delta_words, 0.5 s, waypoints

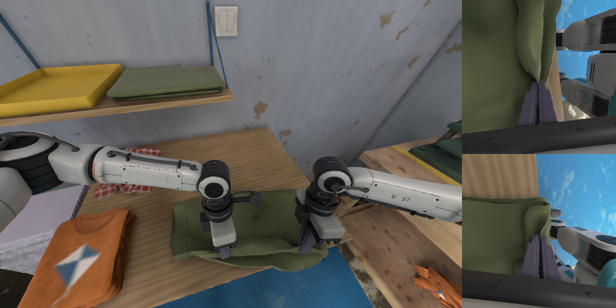R 210 501 144, 1 97 -24, 3 -24 -97, 3. L -17 497 131, 6 97 -23, 23 -24 -94, 3. Base. Head -6 43. Camera 1376, 0 68 73, 100 0 0

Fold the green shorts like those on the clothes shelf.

R right 4 up 4 near 6 open 21 L right 1 down 1 near 1 tipaway 0 open 1
